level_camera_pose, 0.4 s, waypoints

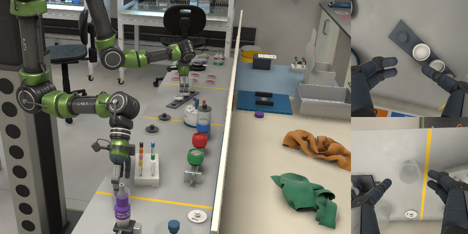R -146 705 1002, 0 100 0, 10 0 99, 73, tips 0 -46 146, 12 45 147, -12 44 147. L 58 726 1830, 0 100 -1, -12 0 99, 43, tips 0 31 130, 12 -29 131, -12 -30 131. Base. Camera 1622, 1 43 90, 100 -3 0
R464676500500600500510500599073t500500500i500500500m500500500 L514681707500600499488500599043t500500500i500500500m500500500 B500500500

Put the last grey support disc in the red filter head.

R464676501500600500510500599074 L529685743500600500451500587044
